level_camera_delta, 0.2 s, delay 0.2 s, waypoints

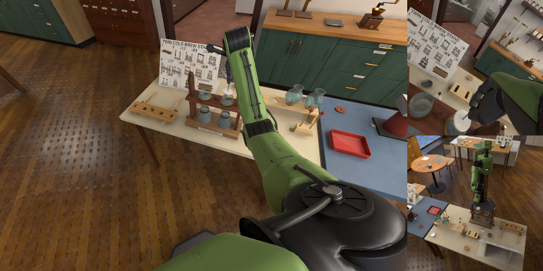R 112 388 608, -4 100 3, 36 -1 93, 4, tips 15 38 124, 22 59 126, 3 55 125, -10 40 66. Base. Head -25 52. Camera 685, 0 79 61, 100 0 0

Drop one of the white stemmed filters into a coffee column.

R502518497500502500496t500506498i500496499m500496498r500500500 B500500500 E501500
